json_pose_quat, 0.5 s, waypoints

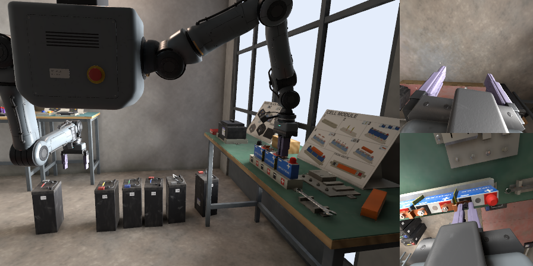R 120 -686 935, 0 0 -100, -99 -14 0, 12. L 454 259 751, 0 0 -100, 0 -100 0, 94. Base. Camera -770 -295 1175, 98 -7 -19, -6 -100 3
{"right": {"position": [0.120, -0.686, 0.935], "rotation": [0.001, 0.755, -0.656, -0.001], "gripper": 0.012}, "left": {"position": [0.454, 0.259, 0.751], "rotation": [0.000, -1.000, 0.000, 0.000], "gripper": 0.094}, "base": [0.000, 0.000, 0.000]}

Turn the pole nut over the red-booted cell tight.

{"right": {"position": [0.120, -0.687, 0.941], "rotation": [-0.002, 0.768, -0.640, 0.000], "gripper": 0.027}}
